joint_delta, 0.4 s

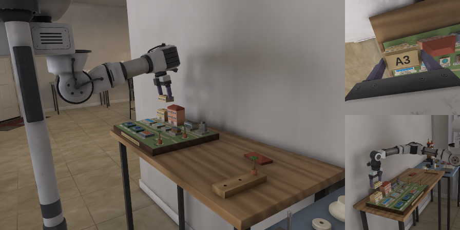R joints 3 102 -92 76 93 -88 74, 765 353 977, 16 0 -99, -1 -100 0, 89. Torso joints 631. Base. Camera 97 -851 1178, 49 84 -21, 86 -51 -5

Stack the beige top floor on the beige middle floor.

R472469480488473525516491 B500500500
